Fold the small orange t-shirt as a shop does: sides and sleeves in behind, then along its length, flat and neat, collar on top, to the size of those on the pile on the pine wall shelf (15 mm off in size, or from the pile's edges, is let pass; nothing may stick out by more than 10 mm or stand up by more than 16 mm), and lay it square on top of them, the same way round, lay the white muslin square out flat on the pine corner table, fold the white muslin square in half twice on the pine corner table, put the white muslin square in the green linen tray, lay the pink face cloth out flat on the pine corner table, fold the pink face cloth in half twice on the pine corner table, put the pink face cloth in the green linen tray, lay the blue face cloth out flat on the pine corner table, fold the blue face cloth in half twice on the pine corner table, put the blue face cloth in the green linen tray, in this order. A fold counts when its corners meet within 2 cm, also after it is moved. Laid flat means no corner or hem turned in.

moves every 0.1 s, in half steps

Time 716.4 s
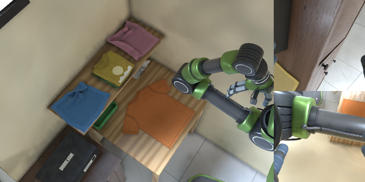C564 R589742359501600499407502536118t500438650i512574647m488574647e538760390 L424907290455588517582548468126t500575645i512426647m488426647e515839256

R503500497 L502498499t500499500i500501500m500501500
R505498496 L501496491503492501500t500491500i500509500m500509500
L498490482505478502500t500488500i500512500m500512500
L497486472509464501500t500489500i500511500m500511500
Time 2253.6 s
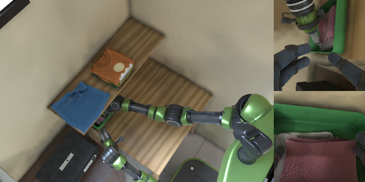C564 R412914426445568548550481585109t500436646i512563647m488562647e534858387 L435891375464541583539588473026t500522645i512479646m488478646e513892292

R496496508
R498498507
R498496507
R496496508
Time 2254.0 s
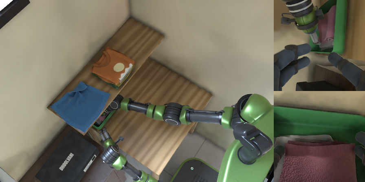C564 R411914427445568548550481585109t500436646i512563647m488562647e532855388 L435891375464541583539588473026t500522645i512479646m488478646e513892292

hold
R499498504
hold
hold
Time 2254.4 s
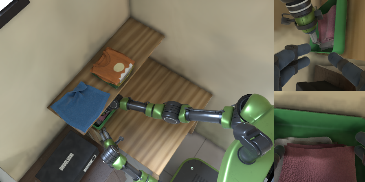C564 R411914428445568548550481585109t500436646i512563647m488562647e530852389 L435891375464541583539588473026t500522645i512479646m488478646e513892292

hold
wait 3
R506496498
R506494498
hold
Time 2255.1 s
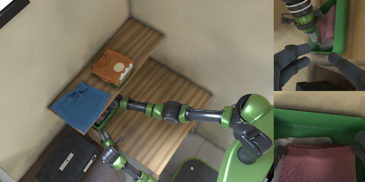C564 R411914428445568548550481585109t500436646i512563647m488562647e530852389 L435891375464541583539588473026t500522645i512479646m488478646e513892292

R506496498
hold
hold
R504496494
R502496493
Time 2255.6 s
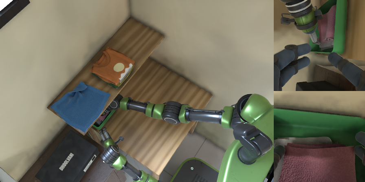C564 R411914428445568548550481585109t500436646i512563647m488562647e530852389 L435891375464541583539588473026t500522645i512479646m488478646e513892292

R501496489
R501496489
R501496489
R501494489
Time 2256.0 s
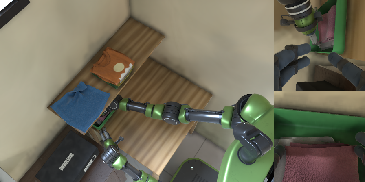C564 R410914426445568548550481585109t500436646i512563647m488562647e530852388 L435891375464541583539588473026t500522645i512479646m488478646e513892292

R504486488
R509478484
R513470483
R515468482
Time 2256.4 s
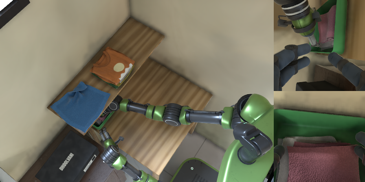C564 R410912424445568548550481585109t500436646i512563647m488562647e532856387 L435891375464541583539588473026t500522645i512479646m488478646e513892292

R521472480
R528476476
R533482474
R533484474
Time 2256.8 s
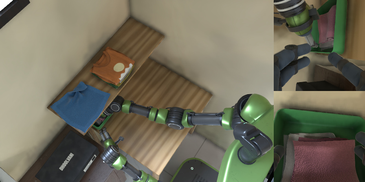C564 R414908421445568548550481585109t500436646i512563647m488562647e537863384 L435891375464541583539588473026t500522645i512479646m488478646e513892292

R526488483
hold
hold
hold
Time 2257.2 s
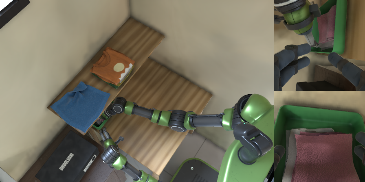C564 R417907419445568548550481585109t500436646i512563647m488562647e540867382 L435891375464541583539588473026t500522645i512479646m488478646e513892292

R504498499
hold
hold
R514492491506494504500t500503500i500496500m500497500 L504498494501498504500t500505500i500495500m500496500
R526484485511488509500t500511500i500488500m500489500 L505496490502498506500t500513500i500487500m500487500
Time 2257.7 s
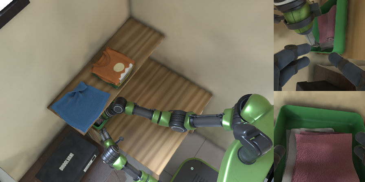C564 R417906418443567548549480585106t500438646i512561647m488561647e540868382 L435891375463541583538589473030t500524645i512477646m488477646e513892292

R537478479515482514500t500511500 L507496485503496508500t500514500i500486500m500486500
R543474477518480517500t500511500i500489500m500489500 L507496483503496508500
R545476476518480517500t500511500i500488500m500489500 L508496480503496509500i500495500m500495500
R543478477522480514500t500511500i500488500m500489500 L506498481503496509500
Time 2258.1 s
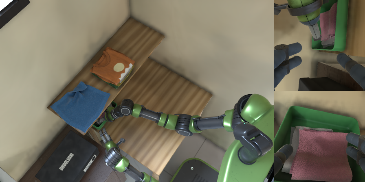C564 R422903415434559547542477587082t500450646i512549647m488549647e549877380 L435890373460538583535590475054t500536645i512465646m488465646e516893290

R543480477524480509500t500511500i500488500m500489500 L508498480504496507500
R543482477527478504500t500500499i500499500m500500499 L506496481504496507500
R543486477530478500500t500505500i500496500m500496500 L508496480504496507500
R544488479533478497500i500497500m500497500 L509496482503496509500
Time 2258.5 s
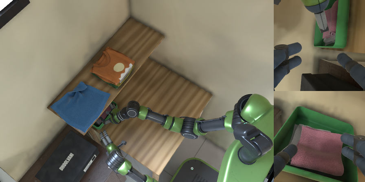C564 R429900411427550547533466588068t500457645i512541647m488542647e557883377 L436890370457535583532592478054t500536645i512465646m488465647e520895287

R544490479535478497500t500505500i500495500m500495500 L507498483503496509500
R544488479536478494500t500504500m500495500 L506498481503496508500
R545490478536480494500t500504499i500497499 L504500480503496508500
R545490478536480494500t500510498i500493499m500493499 L501500478
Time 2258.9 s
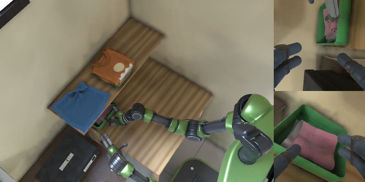C564 R436898408422542547521447582056t500463645i512535646m488537647e563887375 L437890366453531583528594480054t500536645i512465646m488465647e523896285

R544490479536480494500t500502500i500498500m500498500 L500500477504496505500
R544490481536478494500t500499501i500501501 L498500475504496505500
R544490481536478494500m500502500 L498500475504496507500
R544488481534478495500i500502500 L498502475
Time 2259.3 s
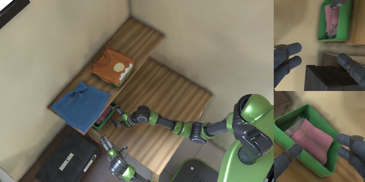C564 R443897405418535545509431572053t500464646i512535647m488535647e569890372 L436890363451528582526595482054t500536645i512465646m488465647e526897283

R544490479534480495500m500501500 L499502477502498506500
R544490479534480495500 L496500476502496506500
R544490479536480494500 L496502476502496506500
R544490479536478494500 L498502475502496506500
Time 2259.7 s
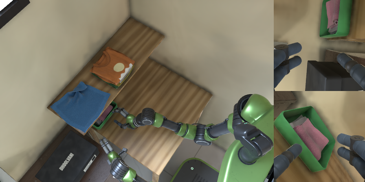C564 R448896402414530542501420560054t500464646i512535647m488536647e575893370 L435891359449526582524596484054t500536645i512465646m488465647e528898281

R544488481537478496500 L498502475502496506500
R544490481536478494500 L496502476502496506500
R544490481536480494500 L496502476502496506500
R544490479534480495500 L496502476502496506500
